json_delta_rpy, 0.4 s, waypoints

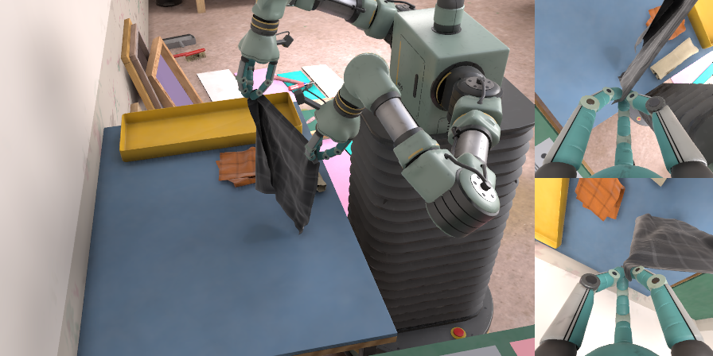R 509 37 335, 27 1 -96, -7 100 -1, 0, tips 0 -7 148, 7 5 149, -7 1 148. L 396 232 278, 31 -32 -89, -5 -94 33, 0, tips 0 5 148, 9 -6 149, -6 -3 149. Base. Camera 619 1151 961, -10 -78 -62, -98 16 -5

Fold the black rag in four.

{"right": {"position": {"x": -14.2, "y": 8.9, "z": -21.9}, "rotation": {"roll": 6.1, "pitch": 1.2, "yaw": -13.5}, "grip": 0.12, "thumb": {"thumb_x": 0.0, "thumb_y": 18.1, "thumb_z": -10.6}, "index": {"index_x": -24.5, "index_y": -15.7, "index_z": -17.5}, "middle": {"middle_x": 23.1, "middle_y": -10.4, "middle_z": -16.5}}, "left": {"position": {"x": -10.8, "y": 21.4, "z": 20.9}, "rotation": {"roll": 4.2, "pitch": 2.7, "yaw": -1.4}, "grip": 0.14, "thumb": {"thumb_x": 0.0, "thumb_y": -18.2, "thumb_z": -10.7}, "index": {"index_x": -24.5, "index_y": 14.5, "index_z": -16.4}, "middle": {"middle_x": 24.1, "middle_y": 13.9, "middle_z": -17.3}}, "base": {"forward": 0.1, "left": 0.0, "turn_left": 0.0}}
